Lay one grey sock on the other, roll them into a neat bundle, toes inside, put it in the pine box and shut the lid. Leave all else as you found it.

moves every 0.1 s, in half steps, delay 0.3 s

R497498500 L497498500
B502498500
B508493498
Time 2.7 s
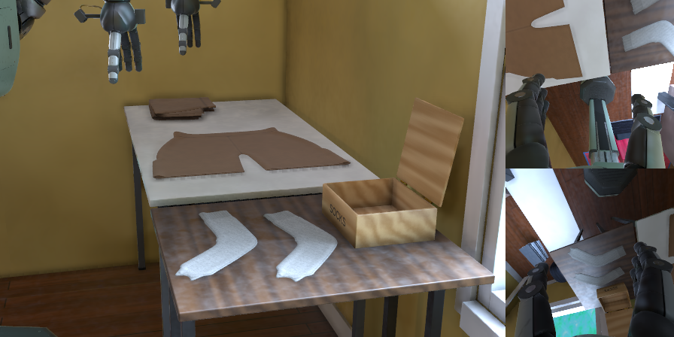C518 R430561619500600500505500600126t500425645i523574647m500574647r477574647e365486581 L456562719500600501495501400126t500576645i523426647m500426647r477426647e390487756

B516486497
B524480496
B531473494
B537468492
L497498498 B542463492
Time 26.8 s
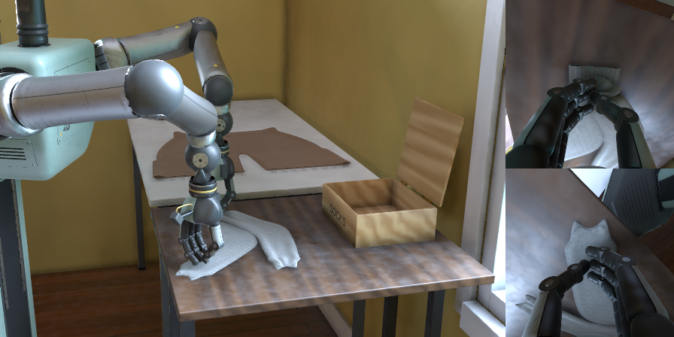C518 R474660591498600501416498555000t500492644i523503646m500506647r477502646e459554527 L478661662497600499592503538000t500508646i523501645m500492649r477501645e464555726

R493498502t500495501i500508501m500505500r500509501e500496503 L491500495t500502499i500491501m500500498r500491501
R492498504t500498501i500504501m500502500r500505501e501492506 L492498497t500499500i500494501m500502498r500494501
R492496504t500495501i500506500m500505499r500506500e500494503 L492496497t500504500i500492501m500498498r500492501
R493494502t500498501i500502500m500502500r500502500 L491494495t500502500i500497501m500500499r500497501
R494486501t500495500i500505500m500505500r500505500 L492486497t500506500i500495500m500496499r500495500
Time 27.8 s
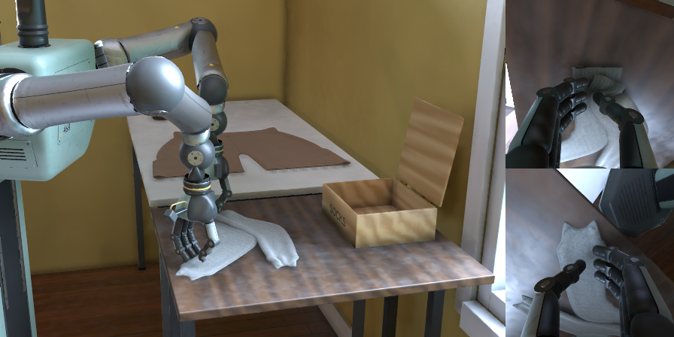C518 R472659592498600501416498555011t500485645i523513647m500513647r477513647e459552528 L475659661497600499592503538007t500514645i523489647m500489646r477489647e464555727

R490456474 L510462477500486500500
R489462463 L516472467501472498500
R486466450 L524480457501464498500
R485470445 L526486451502464501500
R482472445 L527486450500464500500
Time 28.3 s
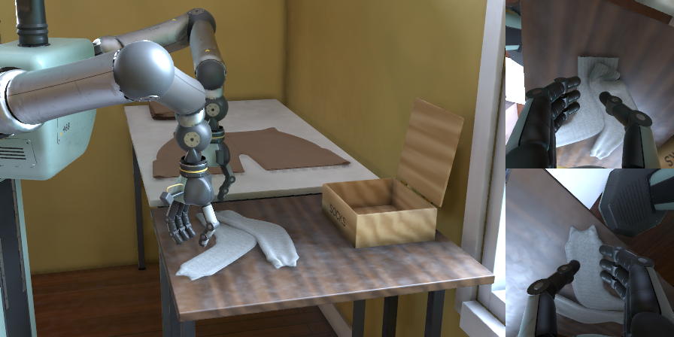C518 R470647589498600501416498555029t500476645i523523647m500523647r477523647e456546524 L476649657498600499589503545029t500524645i523477647m500478647r477477647e464549725

R482472445 L526486451501464498500
R482470445 L526488454501466498500
R484470446 L526488454501466498500e521492451
R482472445e455484457 L526486451501464498500e518492451
R482472445e450474463 L526486451501464498500e518496451
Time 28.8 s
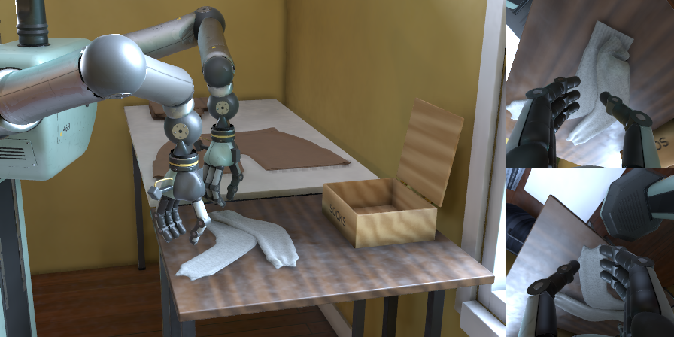C518 R466639574498600502416498555030t500475645i523523647m500523647r477523647e446541510 L484645645499600500569501572029t500524645i523477647m500477647r477477647e470546714

R483472448e449468467 L520490449500464500500e515492448
R484474449e449480467 L511492445498468499500e512478440
R483478451e455494467 L495494435e511480435
R484482452 L480496428500502500500e513492429
R485486455 L467500423500510500500e513500426
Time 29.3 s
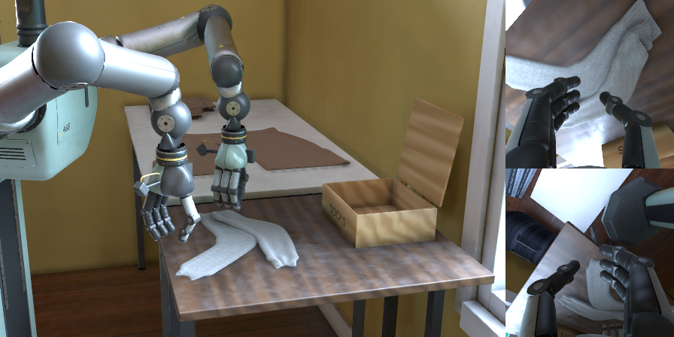C518 R462632560498600502416497555030t500475645i523523647m500523647r477523647e432535498 L490642631499600500542500591029t500524645i523477647m500477647r477477647e475544700

R488486457 L459504419500512500500
R487486459 L458504418498512499500
R487486459 L458502418498512499500
R485488458e461498482 L458502418500512500500
R487488459e460488486 L458504418500512500500
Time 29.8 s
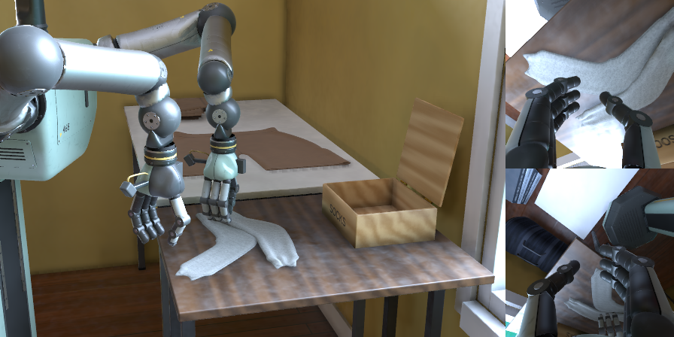C518 R458628547498600502416497555030t500475645i523523647m500523647r477523647e420536489 L484643610500600500544500590029t500524645i523477647m500477647r477477647e478542681

R487486459e460494486 L458504418498512499500
R487486462e466506485 L460502425498510499500
R492492478e483510489 L474500456500506500500
R497496495 L490498487
hold
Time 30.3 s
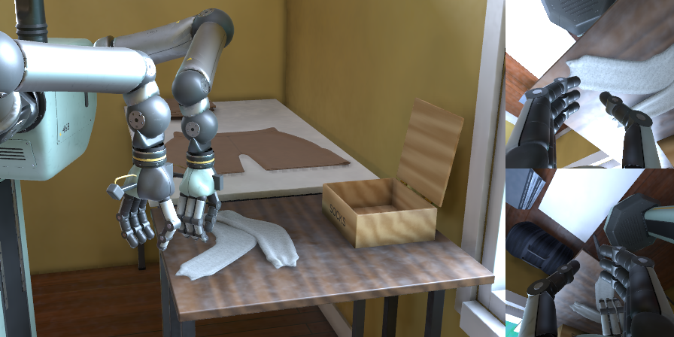C518 R455625535498600502416497555030t500475645i523523647m500523647r477523647e408536483 L472644588500600500554500584029t500524645i523477647m500477647r477477647e478543658

hold
hold
hold
L499500502
R499498504
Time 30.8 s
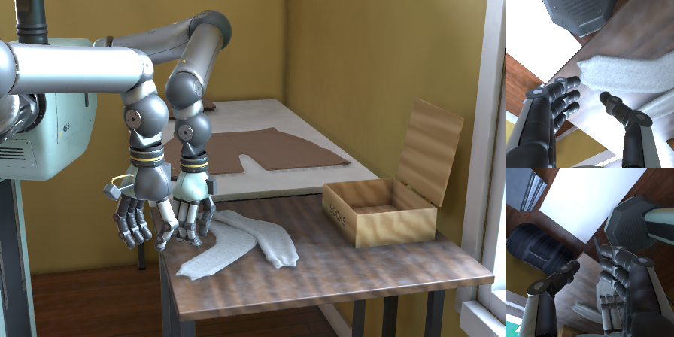C518 R454624533498600502416497555030t500475645i523523647m500523647r477523647e405537481 L470644584500600501555500583029t500524645i523477647m500477647r477477647e476544652

hold
hold
hold
R528508535500492500500t500501500 L502498540500508500500t500498500i500502500m500502500r500502500
R558518569500482500500i500499500m500499500r500499500 L505496578497518500500t500496499m500502499
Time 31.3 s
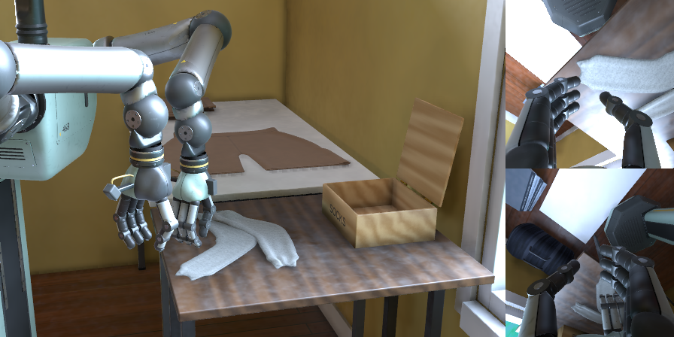C518 R454624533498600502416497555030t500475645i523523647m500523647r477523647e406537482 L470644584500600501555500583029t500524645i523477647m500477647r477477647e476544652

R573520586499478502500 L510496597497520500500t500498500m500501500e510486590
R571520584498478499500 L508496596499520502500e503484584
R566520581501478498500e587488574 L505494591500520500500e498486583
R564520577501476498500 L502494588500520500500e496492586
R566518578501476498500 L503496589500518500500e491494585
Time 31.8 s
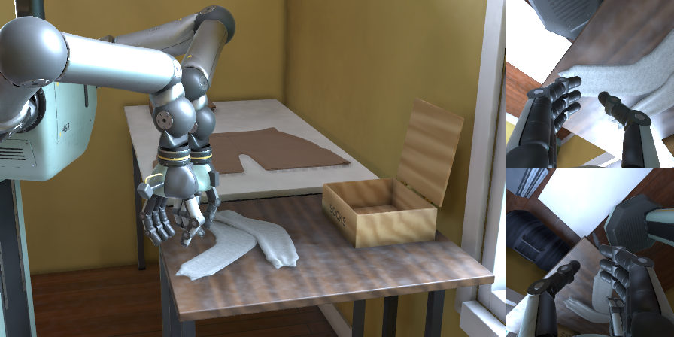C518 R467628547497600501410497544029t500476645i523523647m500522647r477522647e421533491 L472644600500600499565501576026t500522645i523479647m500479647r477479647e478542665

R569520580501478498500 L506498592500518503500e487496587
R571520581501478498500 L508496593500520503500e482496588
R568520579501478498500 L506496592500520500500e477498587
R566520578500478497500 L505496591500520500500e472500587
R566520578500478497500 L505496588500520500500
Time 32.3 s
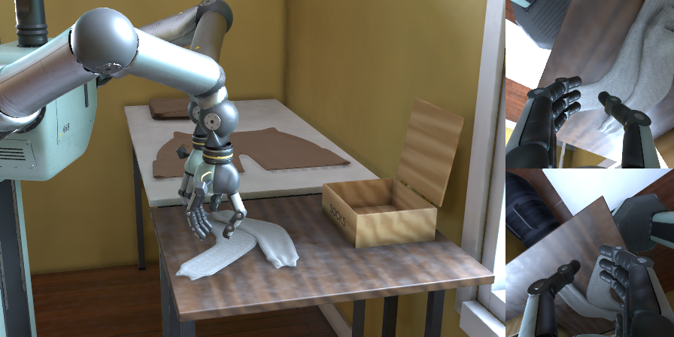C518 R486634568497600500403497524028t500476645i523522647m500522647r477522647e443532512 L474643624499600499577502563026t500522645i523479647m500478647r477479647e476539689

R568520579500478500500 L506496589500518500500
R569520577500478500500 L506496589500518500500
R567520576501478498500 L506496589500520500500
R563518572501478498500 L505496583500518500500e452506567
R538510545500486497500 L500498551502512501500e472504539
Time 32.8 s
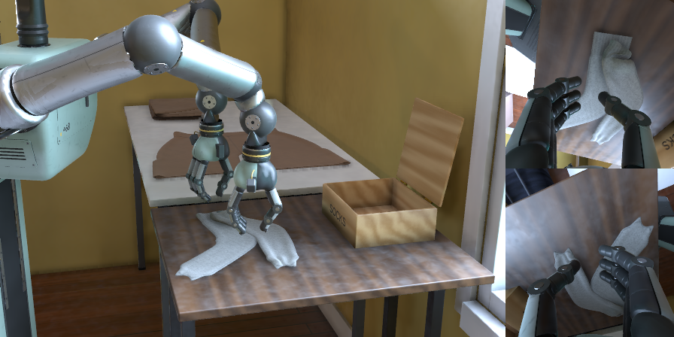C518 R505640589496600499400496503028t500476645i523522647m500522647r477522647e457536538 L476642648498600498588503548026t500522645i523479647m500478647r477479647e468540714

R512502514 Le495500506
L498496496
hold
hold
hold
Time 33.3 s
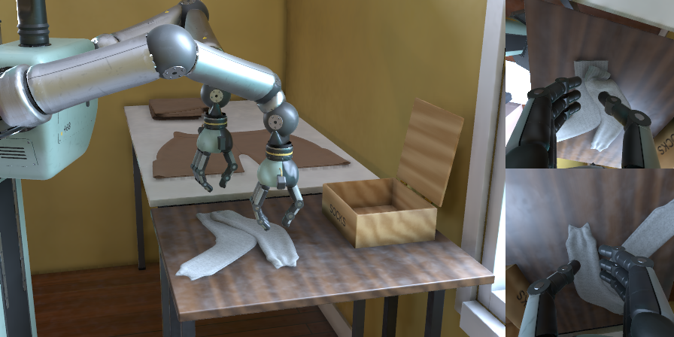C518 R516643602497600499401497490028t500476645i523522647m500522647r477522647e462543559 L477642663497600498593503538026t500522645i523479647m500478647r477479647e458542729

L499500502
hold
hold
hold
L498498499
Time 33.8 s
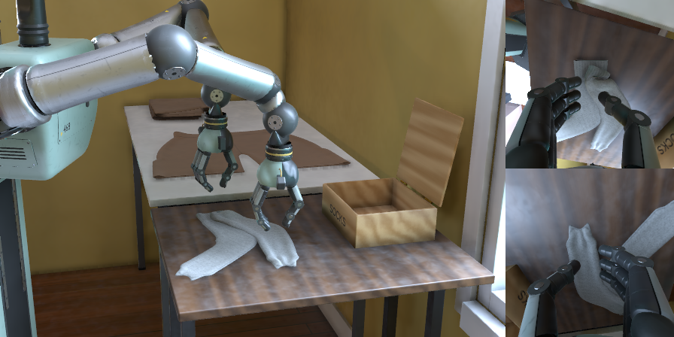C518 R516643602497600499401497490028t500476645i523522647m500522647r477522647e462543558 L477642663497600499592503538026t500522645i523479647m500478647r477479647e458541728

hold
R501514498t500498500i500502500m500502500r500502500 L497514498t500501500i500499500r500499500
R506542499502496501500 L498542493501502498500
R508560499503494500500 L499560492501504498500
R508564499503494500500 L497562490498506499500
R507552498501496498500t500499500r500501500 L496552492
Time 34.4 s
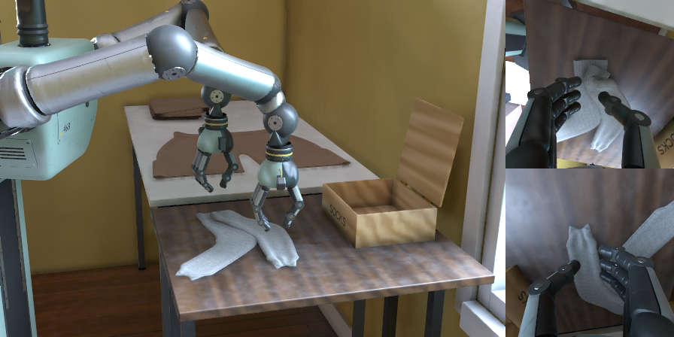C518 R516644601497600499400497490028t500476645i523522647m500522647r477522647e462543558 L477643662497600499592503538026t500522645i523479647m500478647r477479647e459542728

R502540501 L497542495e515538494
R500532500e507538508 L497534498501500498500e512538497
R498528499 L497526500
R498518496500500500500 L498518499
R498506499
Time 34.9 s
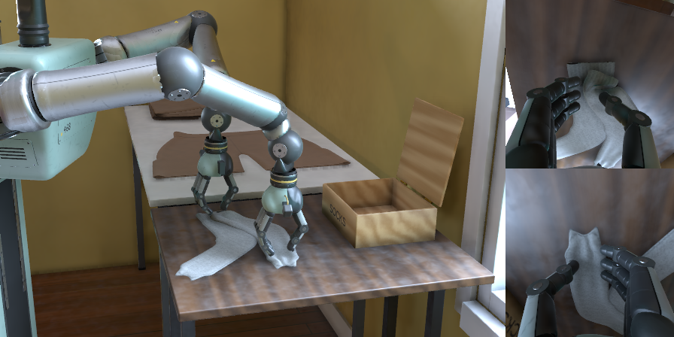C518 R519659602497600500401497486032t500474645i523524647m500524647r477524647e465553561 L477658661497600499594503535027t500523645i523478647m500478647r477478647e465551725

Lt500501500
hold
Rt500501500i500498500m500498500r500498500 Lt500499500i500502500m500502500r500502500
Rt500504500i500495500m500495500r500495500 Lt500496500i500505500m500506500r500505500
hold
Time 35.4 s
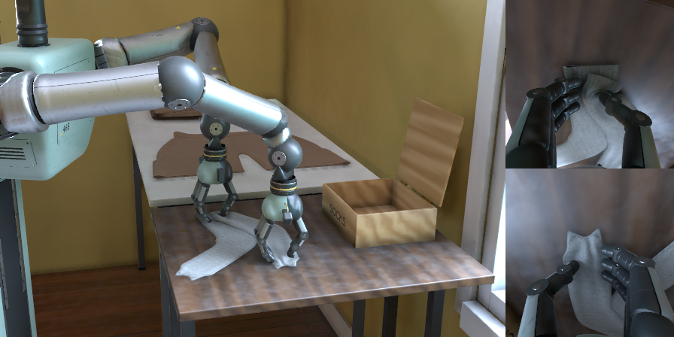C518 R519663602498600500401498486031t500475644i523524647m500524647r477525647e465557561 L477662661498600499594502535027t500523645i523478647m500478647r477478647e466555725

Ri500495500m500495500r500495500 Li500505500m500506500r500505500
Rt500504501i500495500m500495500r500495500 Lt500496501i500505500m500506500r500505500
Ri500495500m500495500r500495500 Li500505500m500506500r500505500
Rt500503501i500495500m500495500r500495500 Lt500496501i500505500m500506500r500505500
Rt500504500i500495500m500495500r500495500 Lt500495500i500505500m500506500r500505500
Rt500505500i500495500m500495500r500495500 Lt500494500i500505500m500506500r500505500
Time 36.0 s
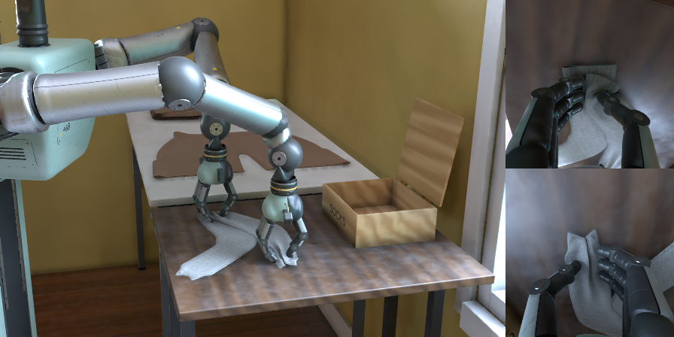C518 R519663602498600500401498486022t500478644i523518647m500519647r477519647e465557561 L477662661498600499594502535017t500520645i523484647m500485647r477484647e466555725

Rt500505500i500495500m500495500r500495500 Lt500494500i500506500m500506500r500505500
Rt500504500i500495500m500495500r500495500 Lt500494500i500506500m500507500r500506500
Rt500504500i500495500m500495500r500495500 Lt500494500i500506500m500507499r500506500
Rt500504501i500495500m500495500r500495500 Lt500499500i500506500r500506500
Ri500495500m500495500r500495500 Lt500499499i500506499m500505498r500506499
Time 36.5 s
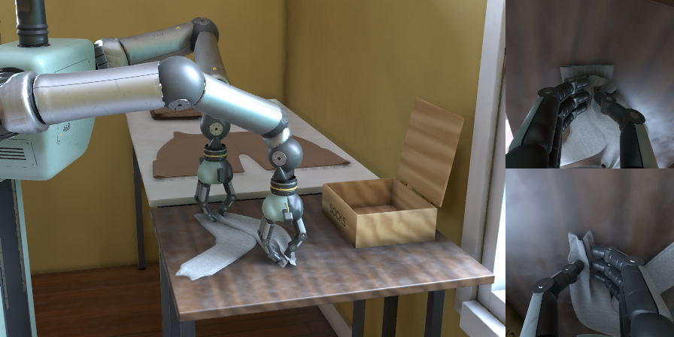C518 R519663602498600500401498486011t500483645i523512647m500512647r477512647e465557561 L478662661499600499594502535004t500515645i523491647m500493648r477491647e466555725

Rt500504501i500494500m500494500r500494500 Lt500494498i500502499m500507498r500502499
Rt500500499i500494500m500494500r500494500 Lt500490497i500502498m500508497r500502498
Rt500501499i500497499m500495499r500497499
Rt500506498i500498499m500495498r500498499 Lt500491497
Rt500509497i500498498m500495497r500498498
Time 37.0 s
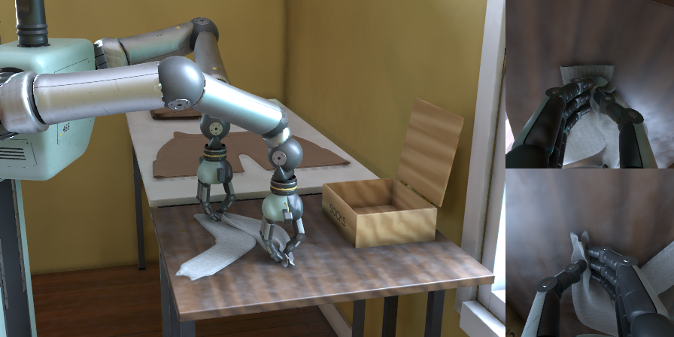C518 R519662602498600500401498486002t500487645i523505647m500507648r477506647e465557561 L477662661499600499594502535002t500514646i523498647m500495648r477498647e466555725

R497506498
L496500499
R495496496m500494498 L496492499
R495486496 L496484499
R497476498t500507498 L498476499
R496470499 L497470498
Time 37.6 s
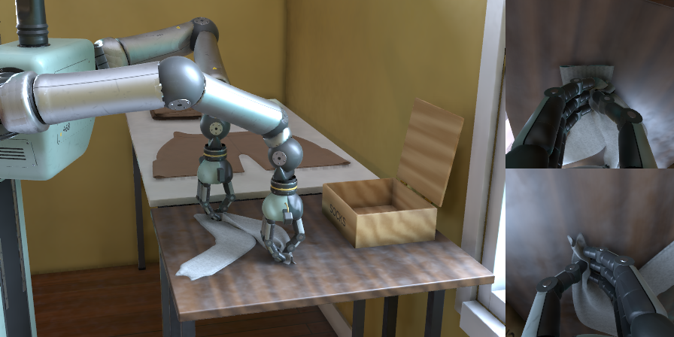C518 R519662602498600500401498486001t500488645i523500645m500507647r477502646e465557561 L477662661498600499594502535001t500513646i523498646m500494649r477498645e466555725

R496466499 L497466498
R497462498 L497466498
R500458497 L498464499
R498462499 L498466499
R498476499 L498478499
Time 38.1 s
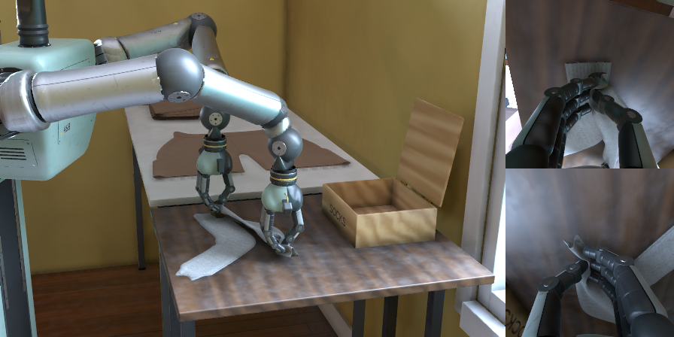C518 R519657602497600500401497486001t500489645i523500645m500508648r477502646e465553560 L477656661498600499594502535001t500513646i523498646m500494649r477498645e464552726

R497490498
R497498498
hold
hold
hold
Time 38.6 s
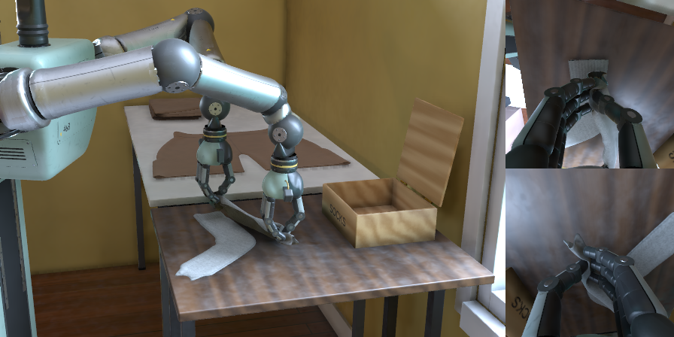C518 R519649601497600500401497486001t500489645i523500645m500508648r477502646e464549560 L477649661498600499594502535001t500513646i523498646m500494649r477498645e462549727

L497498498
L497498495
hold
L497498498
hold
R497498498
R495494496500502500500 L500494500
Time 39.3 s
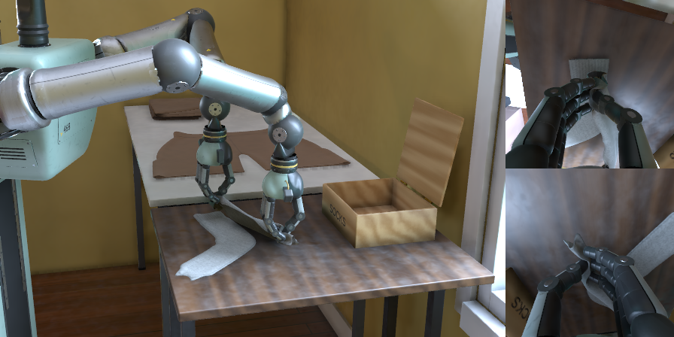C518 R519650601497600500401497486001t500489645i523500645m500508648r477502646e464549559 L477649660498600499594502535001t500513646i523498646m500494649r477498645e463548727

R486480492500512500500 L504480498500498500500
R477466487500520500500 L508466496
R474460485500522500500 L510460497500498500500e493476499
R473462486500522500500 L510462497500496500500
R472466488500522500500 L512466497
R468472485500524500500 L514472498500498500500
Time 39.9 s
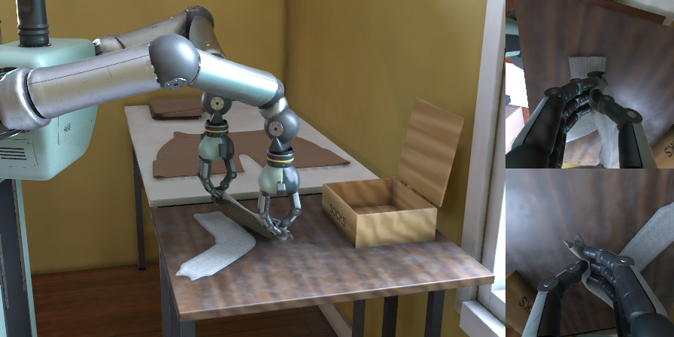C518 R516645600497600500400497496001t500489645i523500645m500508648r477502646e463546556 L479645660498600499593502536001t500513646i523498646m500494649r477498645e462547727

R466482481500528500500 L517480498500496500500
R462488480500530500500 L517490498
R458496479500530500500 L518496499501496498500
R456500478499530502500 L520500501
R456500478500530503500 L520502501500496500500
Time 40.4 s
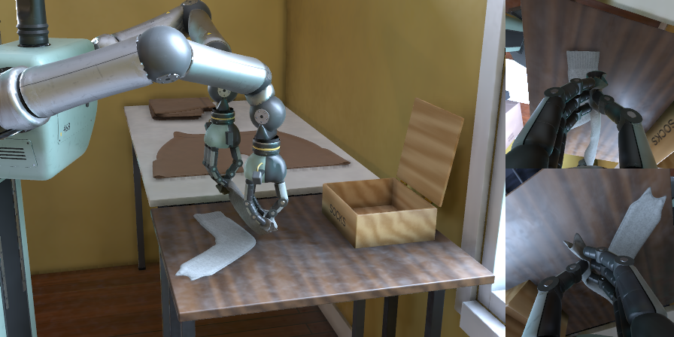C518 R508638596498600501402498519001t500489645i523500645m500508648r477502646e461542545 L483638660498600498592503539001t500513646i523498646m500494649r477498645e460543727

R458500479500532500500 L521502499
R456502478500532500500e489500463 L520500498500496500500
R461502482500526500500e488492473 L517500498
R477500490500514500500e493494487
R492498497 L500498500
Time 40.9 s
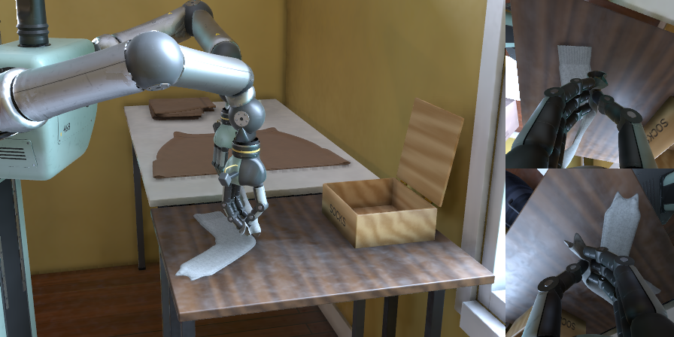C518 R497638591498600501412498547001t500489645i523500645m500508648r477502646e458543533 L489638660498600498591503541001t500513646i523498646m500494649r477498645e462543725

hold
R498498499
hold
R488514498 L490512500
R471540498 L473540502
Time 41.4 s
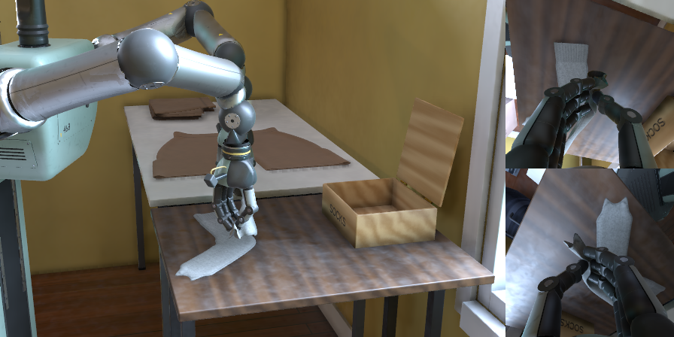C518 R493638589498600502416497555001t500489645i523500645m500508648r477502646e456541530 L491638660498600498591503542001t500513646i523498646m500494649r477498645e462543724

R456558501 L459558503e506526505
R453560504 L452560503e505526507
R453556508 L449558503e506528502
R453550511 L451552504
R456544511 L456542504
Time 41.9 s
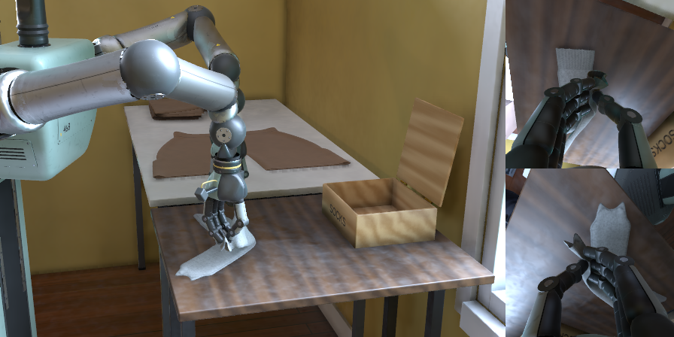C518 R487648589498600501416497555001t500489645i523500645m500508648r477502646e457546528 L485647661498600499591503542001t500513646i523498646m500494649r477498645e463547725

R464534510 L462534503
R474526507 L473526502500498500500
R486518504 L483518499
R493508502t500505498i500501500m500494497r500501500 L491510498t500493497i500499500m500507497r500499500
R493502502t500501499i500506501m500499498r500505501 L492502497t500497498i500495500m500501497r500495500
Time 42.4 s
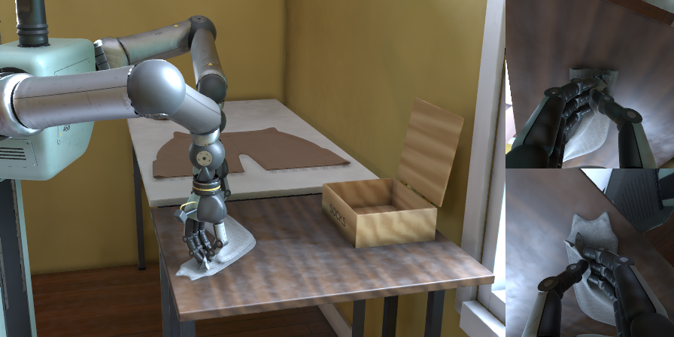C518 R476660592498600501416498555001t500489645i523500645m500508648r477502646e460554528 L474660662498600498591503542001t500513646i523498646m500494649r477498645e464554727

R490500503t500500499i500508501m500500498r500507501 L492498497t500498499i500493501m500498498r500494501
R492500504t500496500i500512502m500505499r500510501 L491498495t500502499i500490501m500494498r500490501
R493498502t500499500i500506501m500501499r500505500 L491500495t500500499i500495501m500497498r500495501
R493498502t500495500i500507500m500505499r500506500 L492500497t500504500i500494501m500494499r500494501
R493498502t500497500i500503500m500502500r500503500 L494498495t500502500i500497500m500497500r500497500
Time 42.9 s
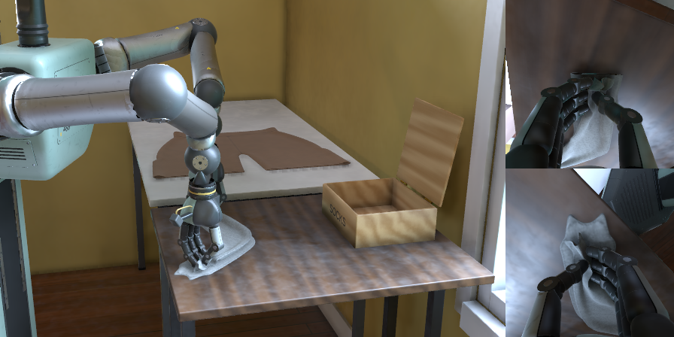C518 R474662593498600501416498555002t500489645i523505646m500509647r477507646e460556529 L472662661498600498590503543003t500512645i523494646m500491648r477494646e464555727

R493496502t500493500i500506500m500506500r500506500 L494494495t500506500i500494500m500495500r500494500
R494490501t500496500i500503500m500503500r500503500 L494490498t500504500i500497500m500498500r500497500
R496482499t500493500i500505500m500505500r500505500 L494482498t500508500i500494500m500495500r500494500
R496474499t500493500i500507500m500507500r500507500 L495474496t500508500i500492500m500493500r500492500
R496468499t500493500i500509500m500508500r500508500 L497466498t500508500i500491500m500491500r500491500
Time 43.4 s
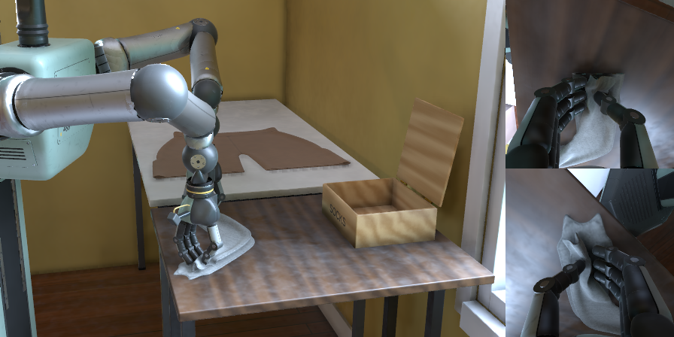C518 R473661594498600501416497555013t500483645i523514647m500514647r477514646e460556530 L470662660498600498590503543012t500516645i523486647m500486646r477486646e465555726

R495460496e492472494 L498460496i500494500
R495452491i500504500e487464487 L502454491m500496500
R493452479 L509456482500494500500t500501500m500499500r500499500
R489458466 L518466471500480500500m500501500r500501500
R485462455 L525476461503470500500t500499500i500501500e523476462
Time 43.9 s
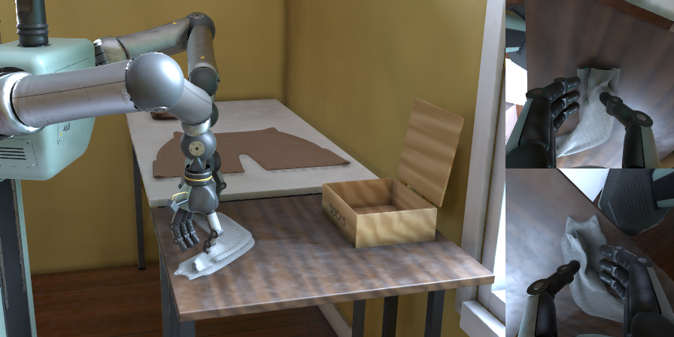C518 R472653594498600502416498555030t500475645i523523647m500523646r477523646e459551529 L470653660498600498590503543030t500525645i523477647m500477646r477477647e463551727

R483468448 L530482455503466500500
R482472442 L533486452501466498500
R482472442 L533488452500466500500
R481470444 L533488452500466500500
R481472444 L533488455501466498500
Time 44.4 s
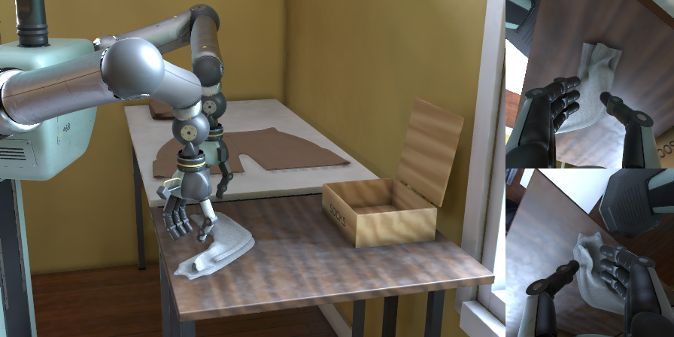C518 R469643583498600502416497555031t500475645i523524647m500524646r477524646e452544519 L476646651499600499578502562030t500525645i523477647m500477646r477477647e466545720

R482472442e454474456 L534488453501466498500
R481474444e449462465 L533488455500466497500
R481472447e449472465 L527488453500466497500
R481474447e450488460 L521490448500466500500
R483476448 L509494441500478500500
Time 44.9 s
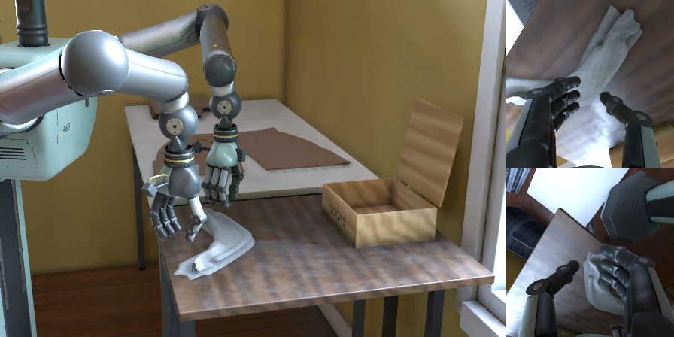C518 R465635568498600502416497555031t500475645i523524647m500524646r477524646e441539504 L486643638499600500555500584030t500525645i523477647m500477646r477477647e473544707

R486482450 L492498433500496500500
R486484453 L474500426500508500500e514498427
R484486456e460498473 L464500420498512499500e511496425
R484486456e458490479 L458502418500512497500e509500421
R485486458e458490479 L458504418498512499500e505506420
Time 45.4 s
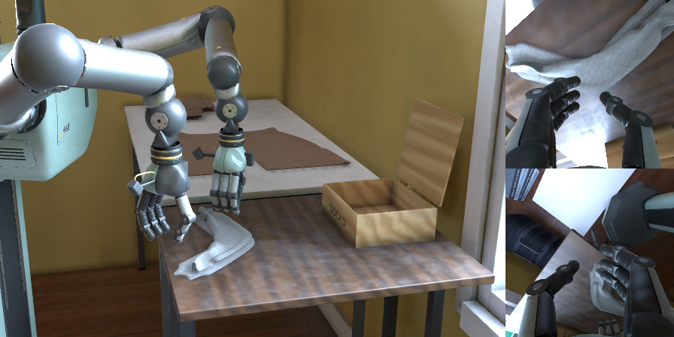C518 R460630554498600502416497555031t500475645i523524647m500524646r477524646e426536493 L488642622500600500539500592030t500525645i523477647m500477646r477477647e477544692

R485488458e459500478 L458504418500512500500e502506417
R485488458 L458502418500510500500e497506416
R484488456 L458504418500512500500e493506418
R485486458 L458502418498512499500e487506416
R488490467 L467502438498508499500
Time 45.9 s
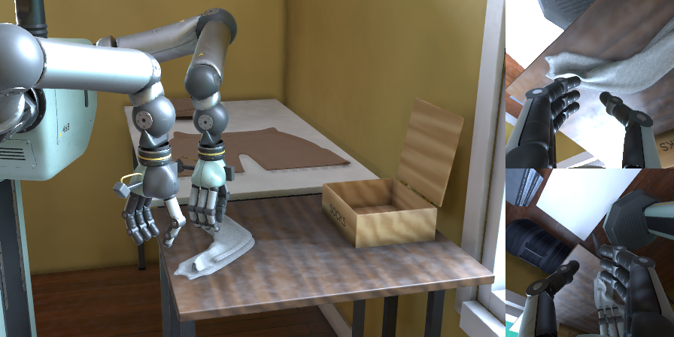C518 R456626541498600502416497555031t500475645i523524647m500524646r477524646e414535486 L478643599500600501549499587030t500525645i523477647m500477646r477477647e479544670

R493494487 L484500472
hold
hold
hold
R497498500500502500500
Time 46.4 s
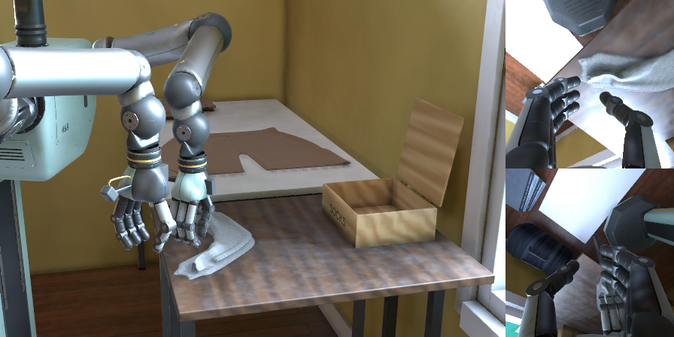C518 R453624533498600502416497555031t500475645i523524647m500524646r477524646e405538481 L470644583501600500554499584030t500525645i523477647m500477646r477477647e477545653

L497502500500502500500t500502500i500498500m500498500r500498500
R499498502 L498520509t500503500i500497500m500497500r500497500
L499540514
L499548517499500502500i500498500
L500546513
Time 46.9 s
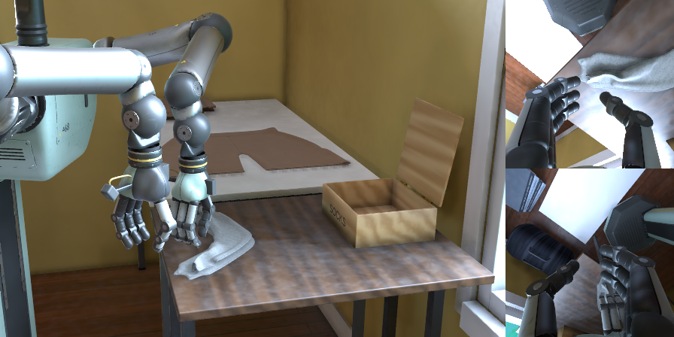C518 R453624533498600502417497555031t500475645i523524647m500524646r477524646e405538481 L470645584501600500555500583031t500525645i523477647m500477646r477476647e477545653

L500542510
L498538506
L498536506
L499532504t500499500i500502500m500501500r500502500
L500518503t500495500i500505500m500505500r500505500
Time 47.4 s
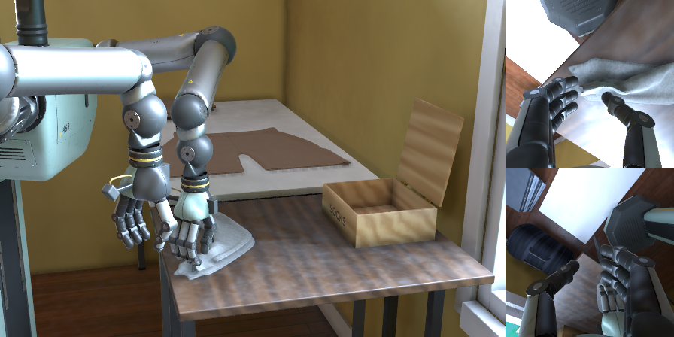C518 R454624533498600502417497555031t500475645i523524647m500524646r477524646e405538481 L470657587500600500555500583035t500527645i523474647m500474646r477474647e479553654

L500506503
L499500504i500505500r500505500
L499500504500502500500t500495500i500505500m500505500r500505500
L501500506i500505500m500505500r500505500e498494499
L501500506t500495500i500505500r500505500
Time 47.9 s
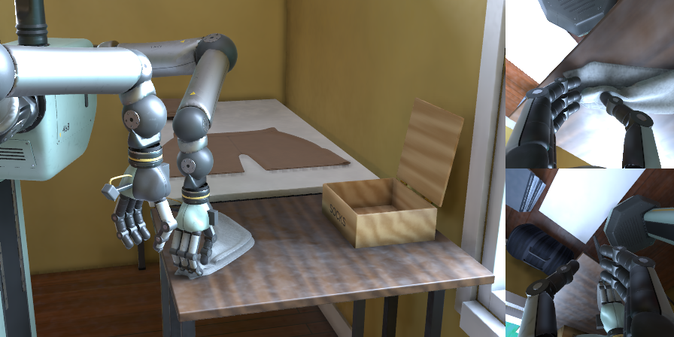C518 R454624533498600502417497555031t500475645i523524647m500524646r477524646e405538481 L471663587500600500555500583029t500524645i523478647m500478646r477478647e480557653

Lt500495500i500505500m500505500r500505500
L499500504i500505500m500505500r500505500
L501500506t500495500i500505500m500505500r500505500
Li500505500m500505500r500505500
L501500506t500496500i500505500m500505500r500505500
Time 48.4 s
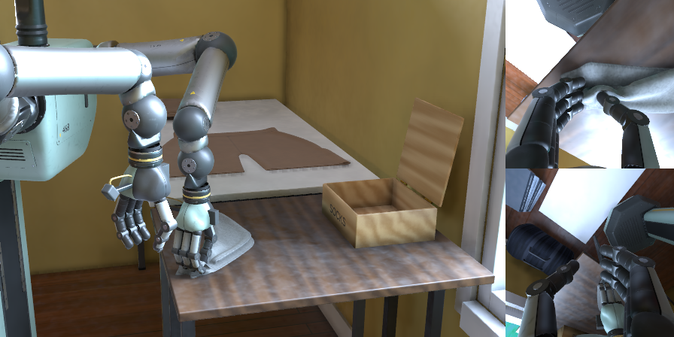C518 R454624533498600502417497555031t500475645i523524647m500524646r477524646e405538481 L471663588500600500556500583018t500519645i523485647m500484647r477485647e480556654

Lt500495500i500505500m500505500r500505500
L499500504i500505500m500506500r500506500
L499500504t500495500i500506500m500506500r500506500
L501500506t500495500i500506500m500506500r500506500
Lt500495500i500506500m500507499r500506500
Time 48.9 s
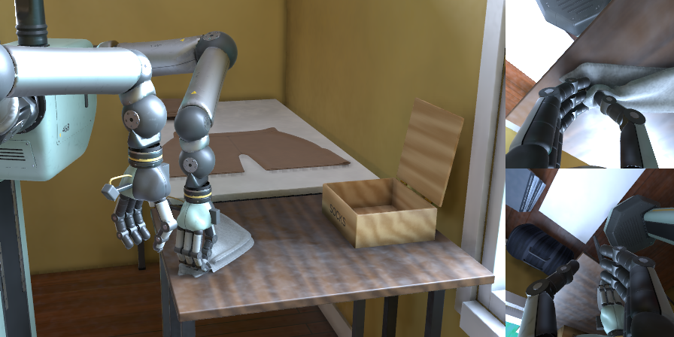C518 R454624533498600502417497555031t500475645i523524647m500524646r477524646e405538481 L472663589500600500556500583007t500515645i523492647m500490647r477492647e480556654

L499500504t500494500m500508499
L501500506t500497499i500502499m500505498r500502499
Lt500493497i500503498m500508497r500503498
L501502506t500492496i500504498m500509496r500504498
L501502506
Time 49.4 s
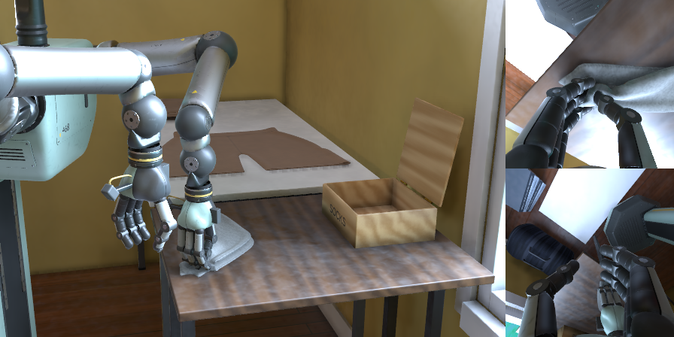C518 R454624533498600502417497555031t500475645i523524647m500524646r477524646e405538481 L472662589500600500556500583002t500512646i523499647m500492649r477499647e480556655

L501502506
L501502506
L501500506
L501500506
L501498508499500502500
